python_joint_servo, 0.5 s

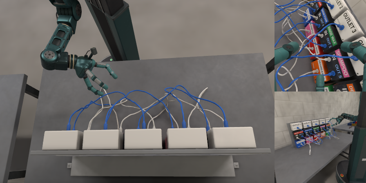R joints -36 -11 114 66 -108 9, 182 335 1048, -8 92 -37, 95 19 24, 91, tips 0 -55 152, 46 27 153, -46 27 153. Torso joints 834. Base. Camera 243 693 1799, -16 -30 -94, -69 72 -11
arm.servo_j([-0.620, -0.193, 1.989, 1.155, -1.878, 0.164])
arm.gripper.move(0.091)
arm.move_thumb(0.000, -0.055, 0.152)
arm.move_index(0.046, 0.027, 0.153)
arm.move_middle(-0.046, 0.027, 0.153)
torso.move(0.834)
base.move(0.000, 0.000, 0.000)

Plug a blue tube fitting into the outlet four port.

arm.servo_j([-0.620, -0.192, 1.988, 1.156, -1.878, 0.164])
arm.gripper.move(0.148)
arm.move_thumb(0.000, -0.085, 0.152)
arm.move_index(0.073, 0.042, 0.153)
arm.move_middle(-0.072, 0.042, 0.152)
